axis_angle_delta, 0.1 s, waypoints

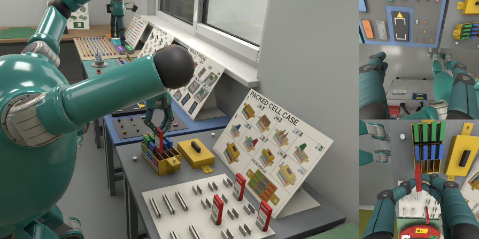R 415 -47 177, 3 0 -100, 99 17 3, 6, tips 0 -13 145, 12 10 146, -12 10 146. L 370 356 404, 0 -1 -100, 0 -100 1, 126, tips 0 75 145, 12 -74 147, -12 -74 147. Base. Camera 114 -907 696, 35 81 -46, 92 -38 5

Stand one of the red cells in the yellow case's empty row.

right position: 0.0 0.1 -2.8; rotation: 0.14 -0.50 -0.86 0.5; gripper: 0.0; thumb: 0.0 2.4 -1.2; index: 0.0 -1.8 -0.9; middle: 0.0 -1.8 -0.9
left position: 0.0 0.0 0.0; rotation: 0.88 0.29 -0.38 0.3
base: 0.0 0.0 0.0
